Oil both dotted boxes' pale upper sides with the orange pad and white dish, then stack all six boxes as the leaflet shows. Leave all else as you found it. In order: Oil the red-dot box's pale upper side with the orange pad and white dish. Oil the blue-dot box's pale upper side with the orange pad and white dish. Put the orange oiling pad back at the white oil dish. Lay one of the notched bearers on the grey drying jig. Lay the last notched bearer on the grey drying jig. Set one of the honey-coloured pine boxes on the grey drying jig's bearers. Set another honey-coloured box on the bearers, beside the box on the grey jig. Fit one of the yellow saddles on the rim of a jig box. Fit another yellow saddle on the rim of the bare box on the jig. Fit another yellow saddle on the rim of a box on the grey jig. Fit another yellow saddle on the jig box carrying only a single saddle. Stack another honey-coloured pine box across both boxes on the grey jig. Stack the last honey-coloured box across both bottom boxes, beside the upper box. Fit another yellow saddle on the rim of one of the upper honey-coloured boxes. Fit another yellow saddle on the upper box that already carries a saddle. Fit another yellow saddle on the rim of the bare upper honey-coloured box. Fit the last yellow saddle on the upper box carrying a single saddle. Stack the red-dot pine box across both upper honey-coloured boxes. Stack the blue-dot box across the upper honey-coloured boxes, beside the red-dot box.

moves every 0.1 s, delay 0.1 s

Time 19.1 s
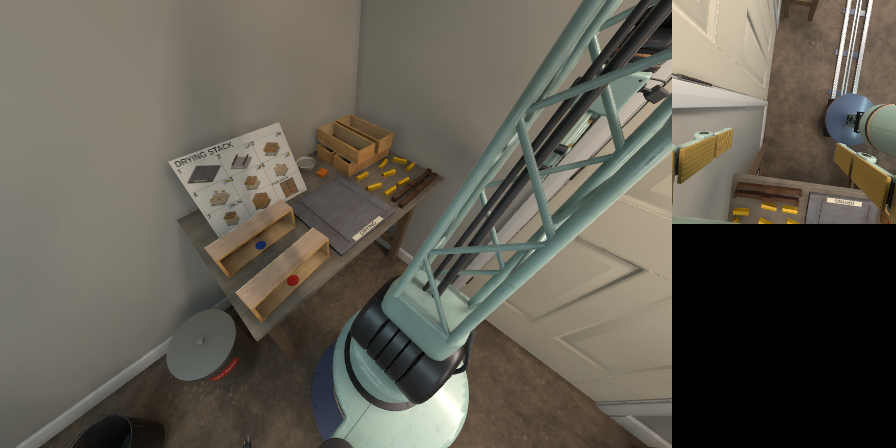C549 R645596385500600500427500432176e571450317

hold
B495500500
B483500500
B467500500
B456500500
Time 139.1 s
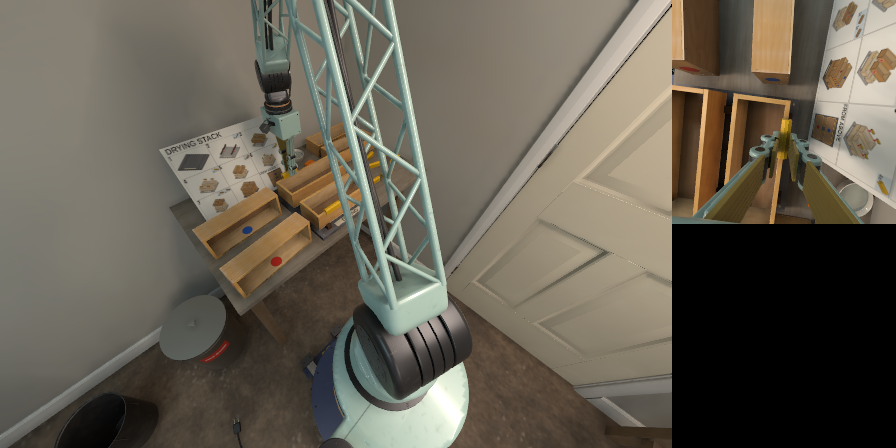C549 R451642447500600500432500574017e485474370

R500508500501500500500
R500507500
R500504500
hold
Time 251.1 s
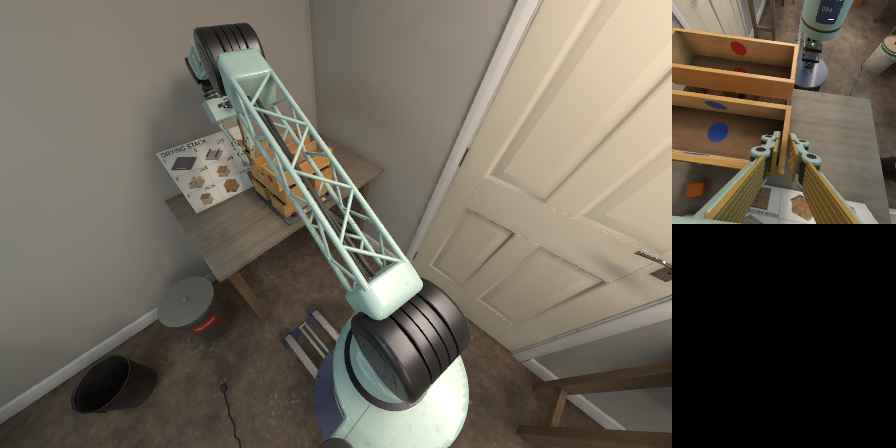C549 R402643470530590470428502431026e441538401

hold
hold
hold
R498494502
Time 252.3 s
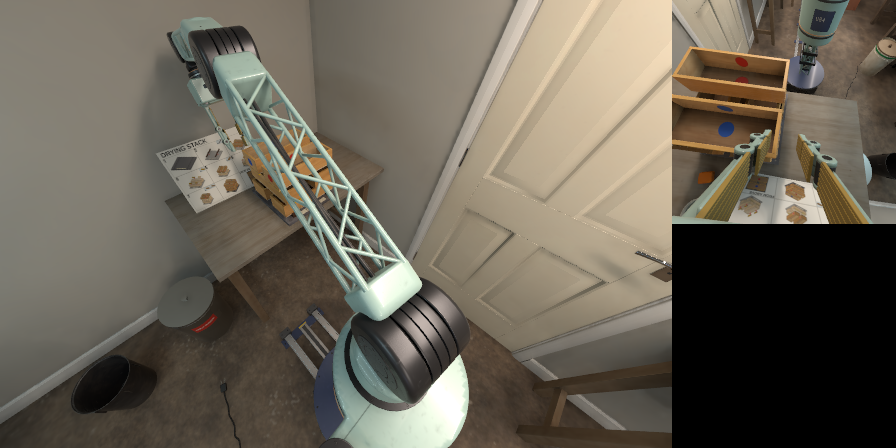C549 R395625469530591470428502431058e439537398

R486475456500500500538
R487479462
R489482467
R491488476
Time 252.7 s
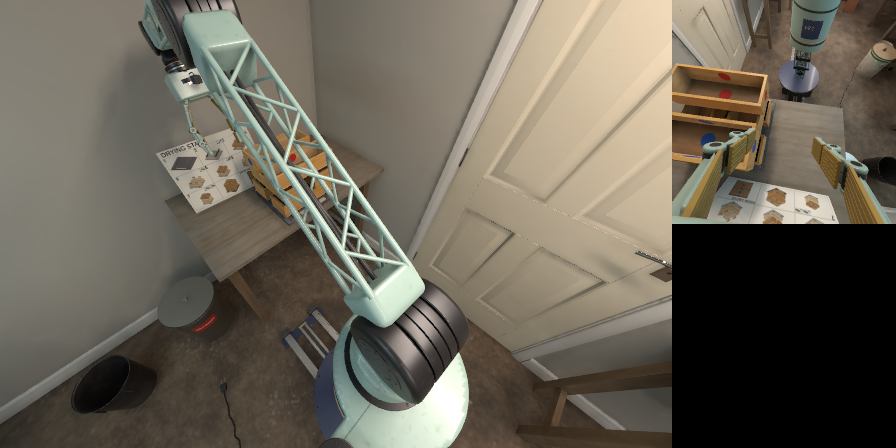C549 R389616452531591472428503431110e437519386

R495492485
R498496494
hold
hold
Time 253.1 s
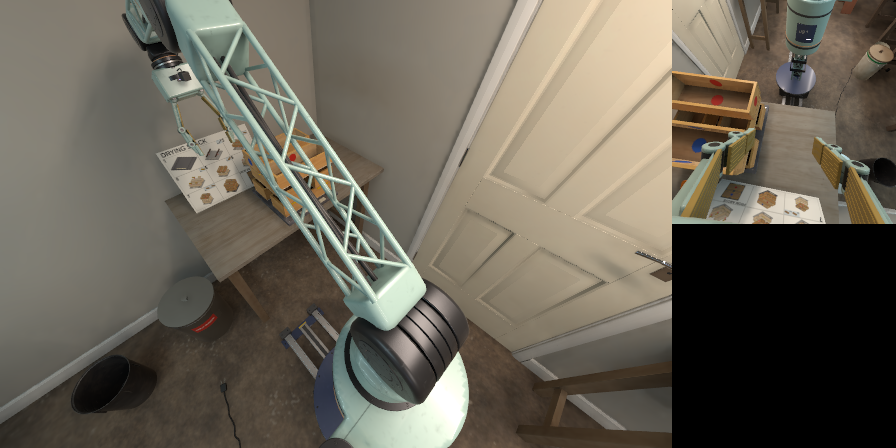C549 R387612444531591471428503431110e437513381

hold
hold
hold
hold
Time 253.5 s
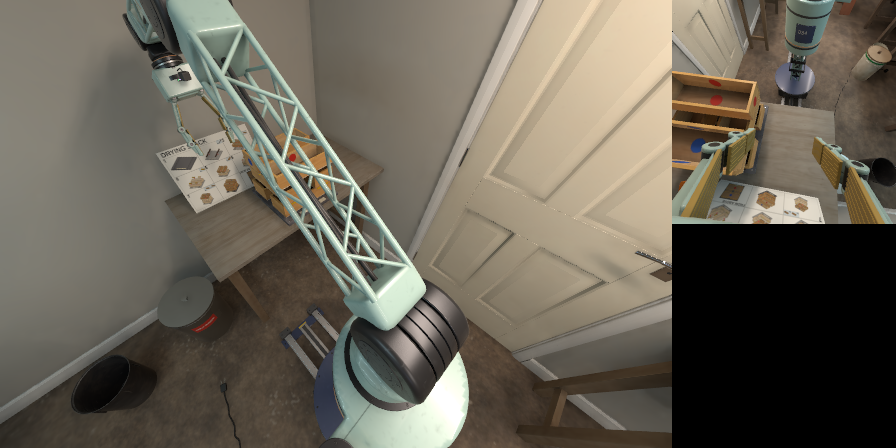C549 R387612444531591471428502431110e437514381

hold
hold
hold
hold
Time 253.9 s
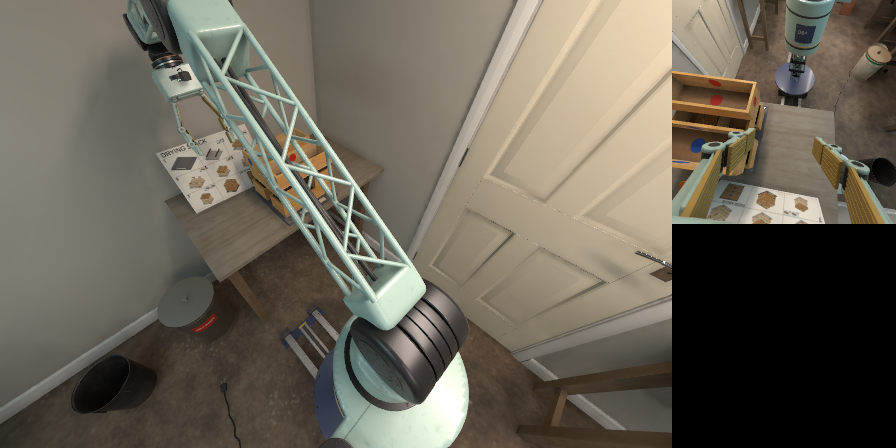C549 R387612444531591471428502431110e437514381

hold
hold
hold
hold
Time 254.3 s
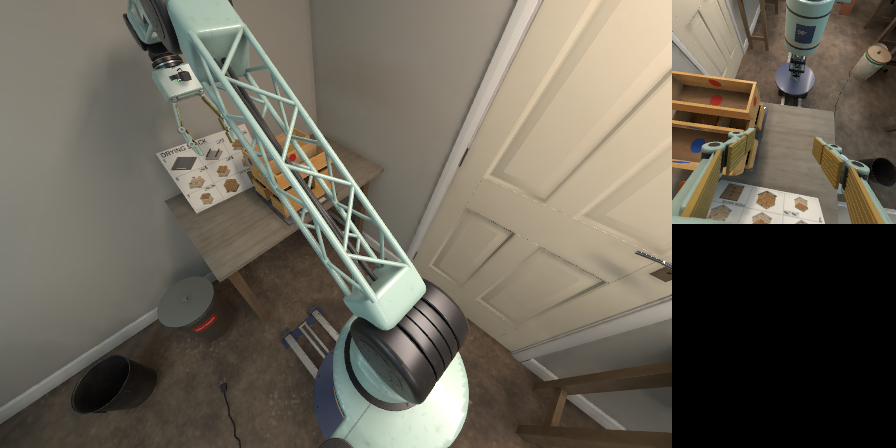C549 R387612444531591471428502431110e437514381

hold
hold
hold
hold
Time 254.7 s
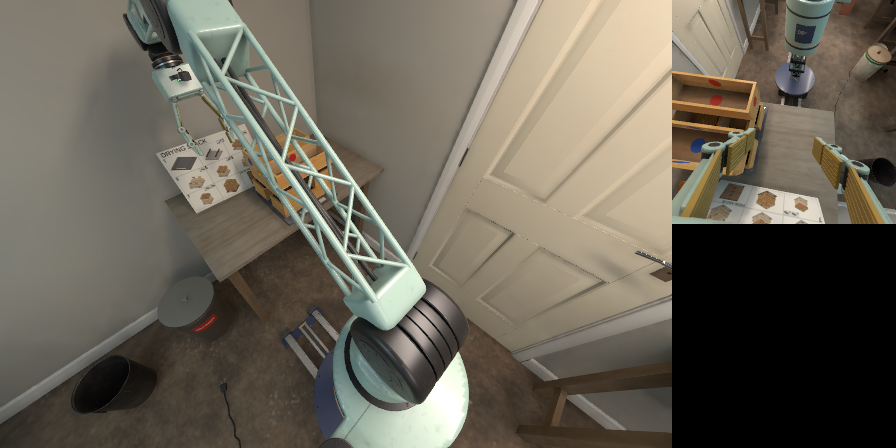C549 R387612444531591471428502431110e437514381

done
